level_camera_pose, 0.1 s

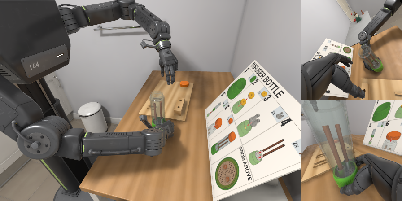R 4 454 472, -31 64 70, 91 0 41, 56, tips 13 3 104, 20 72 106, 6 71 105, -9 36 47, -19 36 42. L 44 264 568, 0 100 -1, -28 1 96, 75, tips 13 5 104, 20 -83 105, 5 -83 105, -8 -35 54, -18 -33 49. Base. Camera 471, -5 55 83, 100 8 0
R501613368469564570591500541056t500500500i500500500m500500500r500500500l500500500 L511566392500600499472501596075t500500500i500500500m500500500r500500500l500500500 B500500500

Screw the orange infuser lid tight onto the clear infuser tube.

R501614368469564570591500541041t501534494i499483498m499485497r500499500 L519571407500600500452500588076l500500501
